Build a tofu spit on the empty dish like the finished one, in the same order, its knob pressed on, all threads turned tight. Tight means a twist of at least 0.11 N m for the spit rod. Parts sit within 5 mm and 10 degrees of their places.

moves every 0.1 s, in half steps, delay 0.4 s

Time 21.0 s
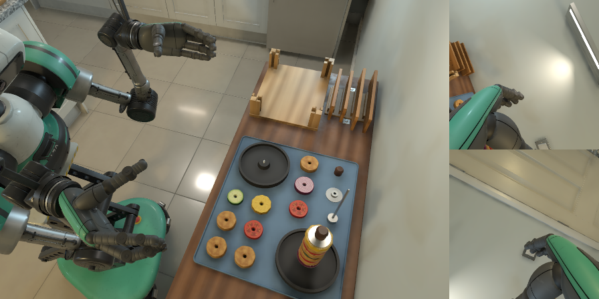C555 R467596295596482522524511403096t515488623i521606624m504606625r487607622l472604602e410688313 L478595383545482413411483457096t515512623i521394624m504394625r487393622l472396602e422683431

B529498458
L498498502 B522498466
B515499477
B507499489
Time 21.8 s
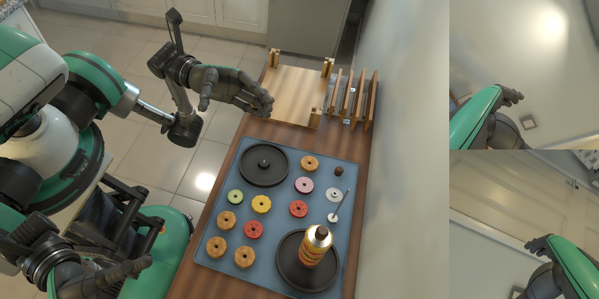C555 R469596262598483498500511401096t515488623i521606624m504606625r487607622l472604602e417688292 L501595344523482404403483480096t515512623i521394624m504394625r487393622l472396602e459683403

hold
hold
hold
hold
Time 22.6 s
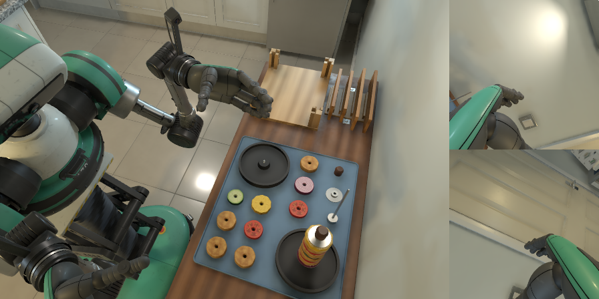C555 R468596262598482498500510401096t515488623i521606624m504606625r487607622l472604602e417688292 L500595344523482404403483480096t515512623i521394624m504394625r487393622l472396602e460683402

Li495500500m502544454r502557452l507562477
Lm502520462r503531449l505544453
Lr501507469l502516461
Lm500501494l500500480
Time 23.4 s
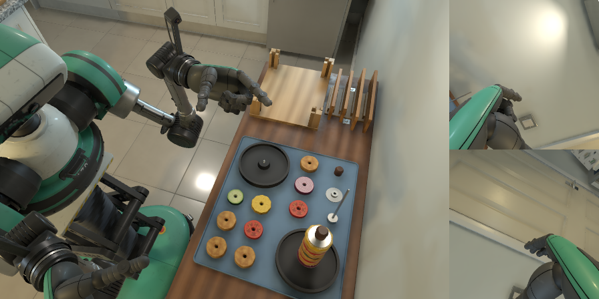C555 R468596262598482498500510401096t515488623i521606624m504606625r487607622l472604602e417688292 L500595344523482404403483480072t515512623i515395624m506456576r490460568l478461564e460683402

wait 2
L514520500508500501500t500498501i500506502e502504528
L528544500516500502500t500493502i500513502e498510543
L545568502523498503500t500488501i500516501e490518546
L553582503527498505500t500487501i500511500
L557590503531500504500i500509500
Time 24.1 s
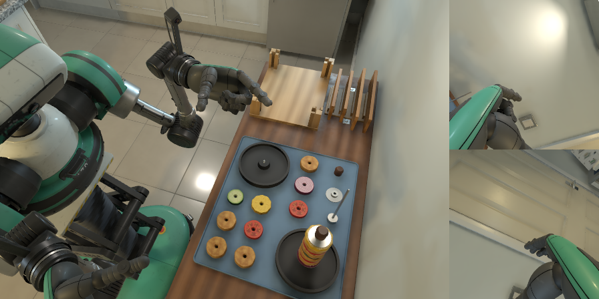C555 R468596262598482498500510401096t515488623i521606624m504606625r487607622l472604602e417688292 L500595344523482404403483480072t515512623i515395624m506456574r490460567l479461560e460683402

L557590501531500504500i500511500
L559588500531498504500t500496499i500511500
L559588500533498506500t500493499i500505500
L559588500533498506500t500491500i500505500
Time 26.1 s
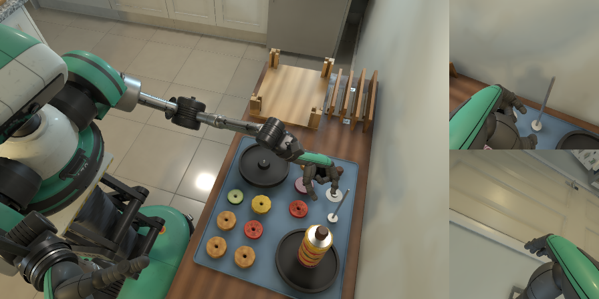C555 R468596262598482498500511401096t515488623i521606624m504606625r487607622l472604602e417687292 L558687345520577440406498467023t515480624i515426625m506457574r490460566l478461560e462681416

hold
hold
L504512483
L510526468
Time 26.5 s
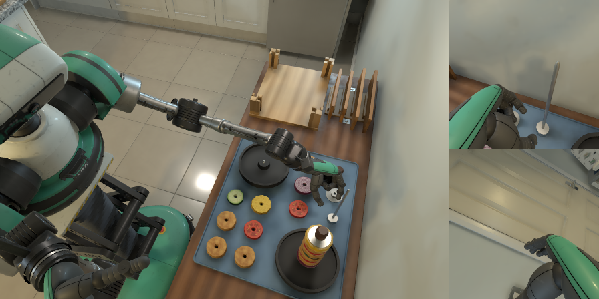C555 R468596262598482498500511401096t515488623i521606624m504606625r487607622l472604602e417687292 L562693345520582446406500466023t515480624i515426625m506457575r490460566l478461560e463680413

L513538460
L513542464
L507540477
L503534490
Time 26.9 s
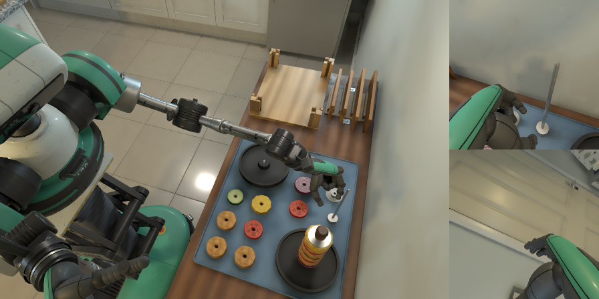C555 R468596262598482498500510401096t515488623i521606624m504606625r487607622l472604602e417688292 L562694344519582446406500466023t515480624i515426625m506457575r490460566l478461560e463679412

L500522498
hold
hold
hold
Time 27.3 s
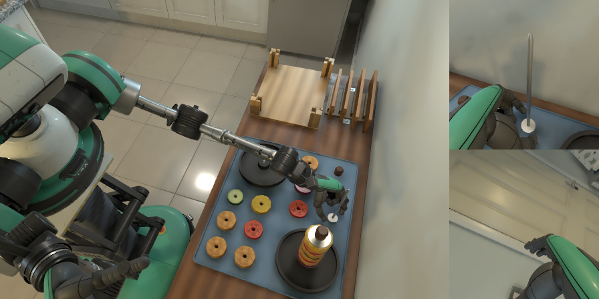C555 R468596262598482498500511401096t515488623i521606624m504606625r487607622l472604602e417688292 L564703337519582446406500466023t515480624i515426625m506457575r490460566l478461560e464679405

hold
Lt500497500i500503500
Lt500495500i500505500
Lt500495500
Lt500496500i500505500
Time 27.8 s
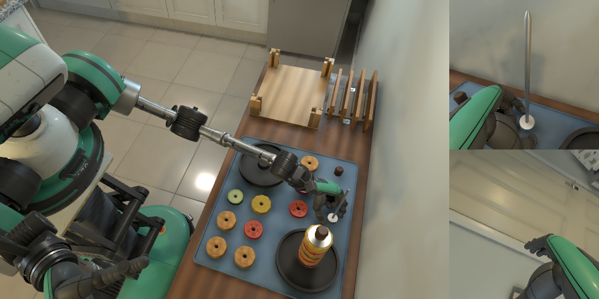C555 R468596262598482498500510401096t515488623i521606624m504606625r487607622l472604602e417687292 L564705337519582446406500466023t515480624i515426625m506457575r490460566l478461560e463679405

Lt500497500i500505500
Lt500497500i500505500
Lt500496500i500505500
Lt500498499i500504499
Lt500491498i501510497m500500498r500500498l501500498
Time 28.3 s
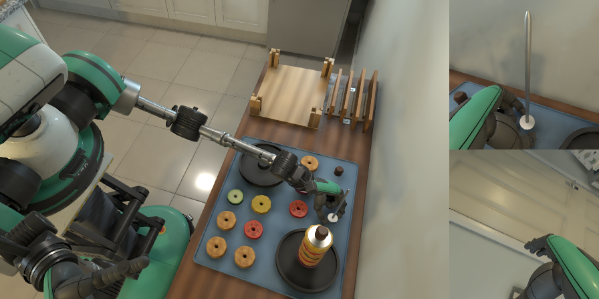C555 R468596262598482498500510401096t515488623i521606624m504606625r487607622l472604602e417688292 L564705337519582446406500466015t515475624i516431626m506457575r490460566l478461560e463679405

Lt501484495i502516494m500500497r500500497
L500496500t502482495i503517494m500500497r500500497l501500497
L500478500t502481495m500500497r500500497e507490505
L498458502m500500497r500500497l501500497
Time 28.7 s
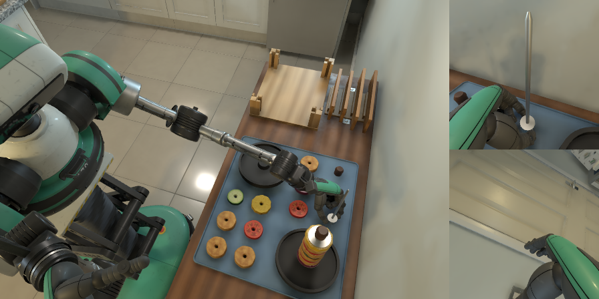C555 R468596262598482498500510401096t515488623i521606624m504606625r487607622l472604602e417688292 L564705337519582446406500466012t515473624i515435626m506457575r490460566l478461560e463679405

L489444509500496500500i502516495m500500497r500500497
L477442521500492500500m500500497r500500497l500500498
L456458546500486500500m500500497r500499497l500500498
L434482567500480500500
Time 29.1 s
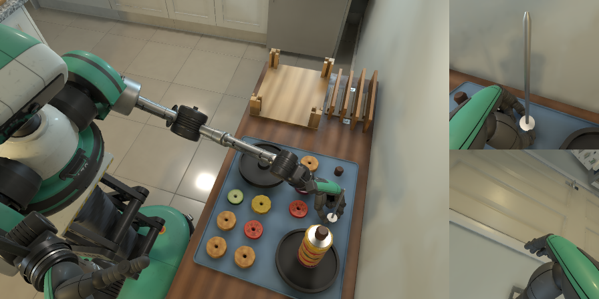C555 R468596262598482498500511401096t515488623i521606624m504606625r487607622l472604602e417688292 L565704337519582446406500466010t515472624i516437625m506457571r490460562l479461557e464679405

L424496579500476500500i502517494m500500497r500499498l500499498
L422498579500474500500e459538572
L422500579500474502500e459530570
L422500579500474502500m500499498r500499499l500499499e458526564
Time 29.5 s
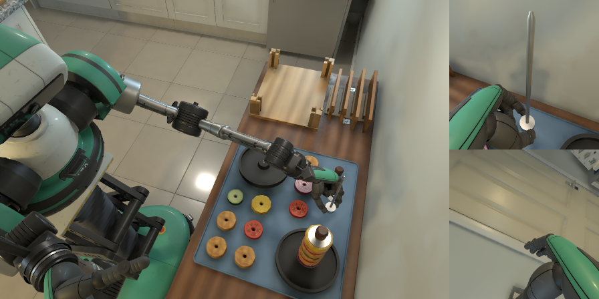C555 R468596262598482498500511401096t515488623i521606624m504606625r487607622l472604602e417687292 L560693342523582447408500461010t515472624i516436625m507456567r490460559l479461554e463680410

L422500579500474502500
L422498579500474502500
L425500574500476502500m500499500r499499499l500499500
L432502569502478502500
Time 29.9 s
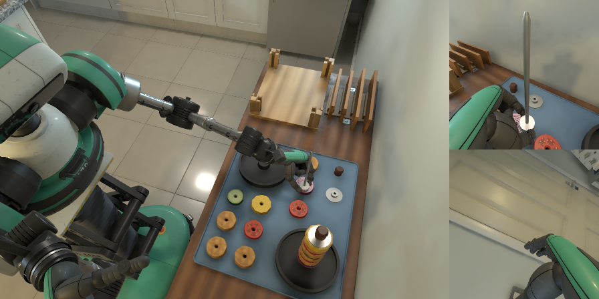C555 R468596262598482498500510401096t515488623i521606624m504606625r487607622l472604602e417687292 L544693358532582452417500444010t515472624i515436625m507456564r490459557l478460552e454689425

L447506555502482502500e465504543
L463506539500486500500
L479504521
hold
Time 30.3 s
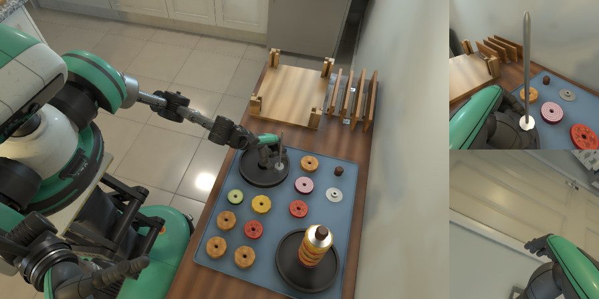C555 R468596262598482498500510401096t515488623i521606624m504606625r487607622l472604602e417688292 L528692375540582458428500430011t515472624i515436625m507455563r490458556l478459551e444693437

hold
hold
L502508500
L502516500
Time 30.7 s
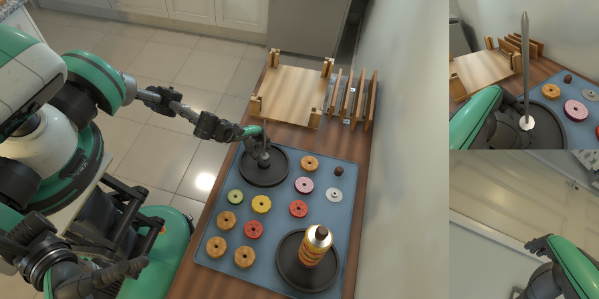C555 R468596262598482498500510401096t515488623i521606624m504606625r487607622l472604602e417688292 L520694383544581463436500423011t515472624i515436625m507455563r490457556l478458551e438694444

L500518500
L500514500
L500514500
L500512500500502500500
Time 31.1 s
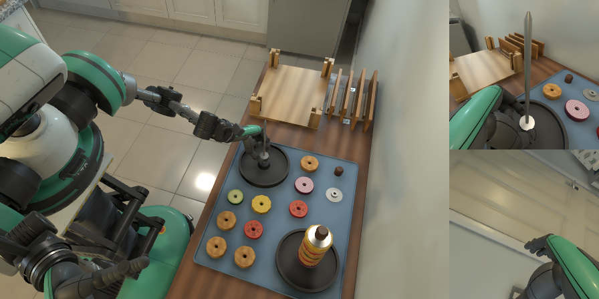C555 R468596262598482498500510401096t515488623i521606624m504606625r487607622l472604602e417687292 L520694383544582463436500423011t515472624i515436625m507455563r490457556l478458551e438694444

L500508502500516500500
L502502502500532500500
L502500502500540500500
L502500502500540500500
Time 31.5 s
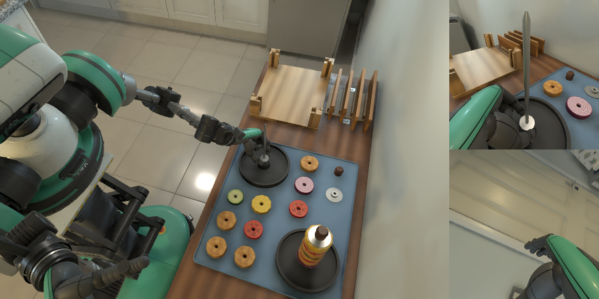C555 R468596262598482498500510401096t515488623i521606624m504606625r487607622l472604602e417687292 L520698383544582463436500423011t515472624i515436625m507455563r490457556l478458551e437695444

L502502502500540500500t500483494e488470548
L502500502500538500500
L502500500500526500500
hold
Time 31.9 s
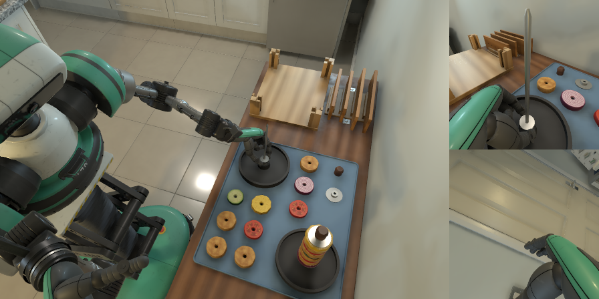C555 R468596262598482498500510401096t515488623i521606624m504606625r487607622l472604602e417688292 L520699384537582456423500437011t516471624i515436625m507455563r490457556l478458551e434693451

hold
L507502507498496500500t499487496i502513496
L514504516498494502500t500496499i501504499
L510504531500494502500t500499500i500499500
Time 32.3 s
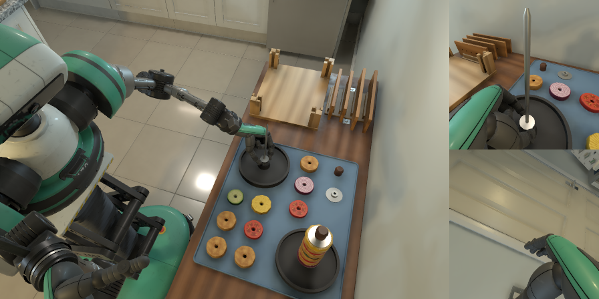C555 R468596262598482498500510401096t515488623i521606624m504606625r487607622l472604602e417688292 L521699384524582448409501458011t516471624i515436625m507455563r490457556l478458551e432687459

L497502541502492500500t500498500i500496501
L470500520t499496499i499495501
L450500486500494500500
L471500465500492500500i500498500m500501504r500500503l501502502
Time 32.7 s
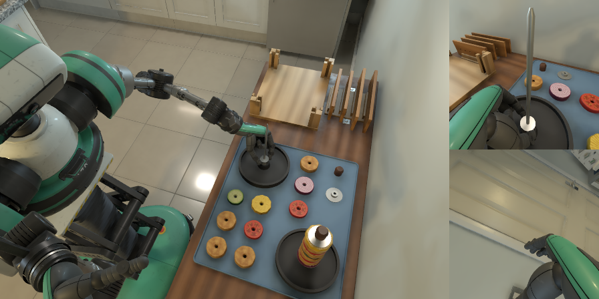C555 R468596262598482498500511401096t515488623i521606624m504606625r487607622l472604602e417688292 L521699384524582448410500457013t516475624i516439624m507455563r490457556l478458551e432687459

L507498461500492500500t499501500i500498500m500502507r500501504l500501503
L525498456500494500500m500502505l501502505
L524500454500496500500m500501503
L534500479500496500500i502508499m500500503r500500502e529502474
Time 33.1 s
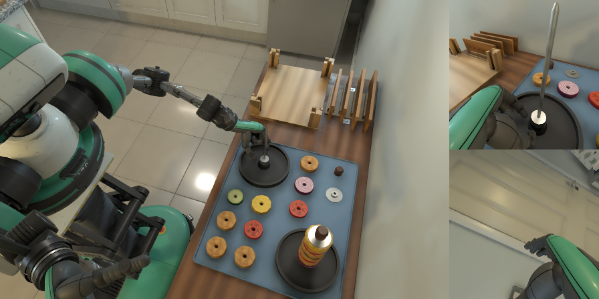C555 R469596263598482498500510401096t515488623i521606624m504606625r487607622l472604602e417688292 L516699388527582449412500453014t516474624i515434625m507455563r490457556l478458551e427687462

L542498513500496500500i501509499l500500502
L523498533500494500500i500503500r500500502
L491500539500494500500i500499500m500499502r500500502l500500502
L477500543500494500500r500500502
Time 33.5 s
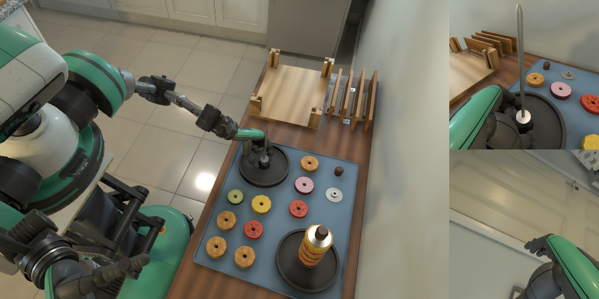C555 R469596263598483498500510401096t515488623i521606624m504606625r487607622l472604602e417687292 L519699380529582451414500448018t515474624i514426626m507457569r490458560l478460556e433691453

L475498544500494498500l501500501
L464498515500494498500t497492499r500501501
L451500478500494500500t499493499
L476500459500494502500t500498500m499500501r500501501
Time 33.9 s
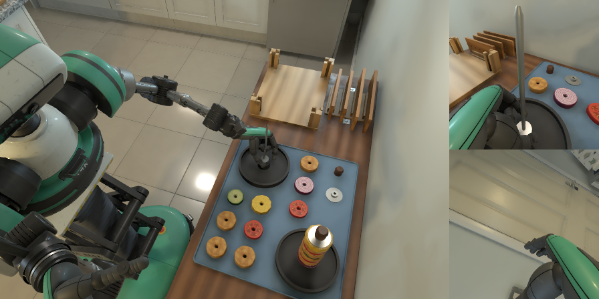C555 R468596262598482498500511401096t515488623i521606624m504606625r487607622l472604602e417688292 L523699384531582452416499446019t518479625i515433625m507457572r490458562l478461558e434690454

L513498460500494500500t500501500r500500502
L529500462500494500500r500500502e541510458
L529500460500496500500i501505500
L534500485500496500500i501508500
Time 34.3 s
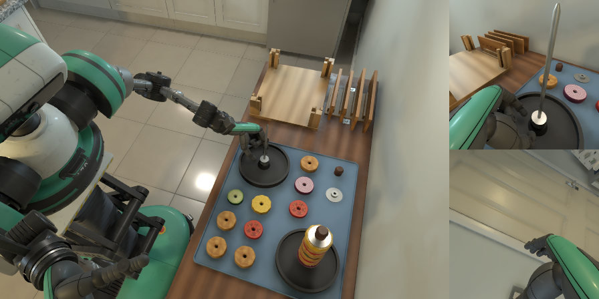C555 R468595263598482498500510401096t515488623i521606624m504606625r487607622l472604602e417688292 L516699387534582453419500442015t515474624i515432625m507456573r490459564l479461559e428690458

L539498519500494500500i501508499
L517498538500494500500i500502500
L487500538500494500500m500500501l500500501
L473500540500494500500t499498500
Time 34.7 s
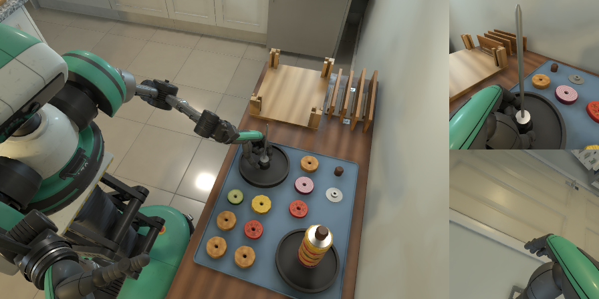C555 R469596263598482498500510401096t515488623i521606624m504606625r487607622l472604602e417688292 L520699380536582455422500438018t515474624i515426626m506456574r490459566l479461559e435693450

L471498538500494500500t497494500
L461498509500494500500t497492499
L454500472500494500500t499492499e496510488
L480500456500494500500t500499500e518512469
